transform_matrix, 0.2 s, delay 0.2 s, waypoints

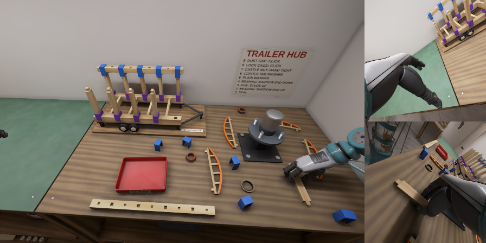R 301 -488 15, 0 0 -100, 32 95 0, 25, tips 15 26 124, 21 65 126, 5 65 125. L 471 378 241, 0 0 -100, -100 0 0, 96, tips 15 12 123, 21 -106 124, 4 -106 125. Base. Head -14 44. Camera 130 -20 564, 70 -18 -69, -25 -97 0
right matrix: -0.948 0.319 0.001 0.301 0.319 0.948 -0.003 -0.488 -0.002 -0.003 -1.000 0.015; gripper: 0.025; thumb: 0.015 0.026 0.124; index: 0.021 0.065 0.126; middle: 0.005 0.065 0.125
left matrix: 0.001 -1.000 -0.001 0.471 -1.000 -0.001 0.001 0.378 -0.001 0.001 -1.000 0.241; gripper: 0.096; thumb: 0.015 0.012 0.123; index: 0.021 -0.106 0.124; middle: 0.004 -0.106 0.125
base: 0.000 0.000 0.000
head: -0.249 0.760

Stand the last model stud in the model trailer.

right matrix: -0.951 0.310 0.001 0.301 0.310 0.951 0.002 -0.489 0.000 0.002 -1.000 0.014; gripper: 0.007; thumb: 0.015 0.027 0.124; index: 0.021 0.058 0.125; middle: 0.005 0.061 0.125
left matrix: 0.001 -1.000 -0.001 0.471 -1.000 -0.001 0.001 0.377 -0.001 0.001 -1.000 0.242
